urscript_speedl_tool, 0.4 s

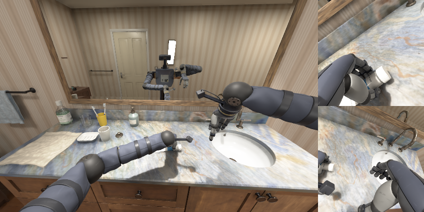R 236 303 386, -15 98 -8, 45 15 88, 80, tips 15 -1 124, 21 94 125, 4 95 126, -13 95 121, -27 95 107. L 97 513 504, 16 98 10, -14 13 -98, 27, tips 16 -24 124, 20 -65 124, 4 -66 124, -12 -67 122, -28 -63 109. Camera 1432, 0 41 91, 100 0 0

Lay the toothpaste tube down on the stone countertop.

speedl(in_tool([0.000, 0.000, 0.000, 0.00, 0.00, 0.00]), a=5) # right
rq_move(42) # right
set_thumb([0.000, 0.000, 0.000]) # right
set_index([0.000, 0.000, 0.000]) # right
set_middle([0.000, 0.000, 0.000]) # right
set_ring([0.000, 0.000, 0.000]) # right
set_little([0.000, 0.000, 0.000]) # right
speedl(in_tool([0.000, 0.000, 0.000, 0.00, 0.00, 0.00]), a=5) # left
rq_move(162) # left
set_thumb([-0.002, 0.055, 0.012]) # left
set_index([0.002, -0.039, 0.010]) # left
set_middle([0.000, -0.018, 0.002]) # left
set_ring([0.000, -0.018, 0.002]) # left
set_little([0.000, -0.012, 0.000]) # left
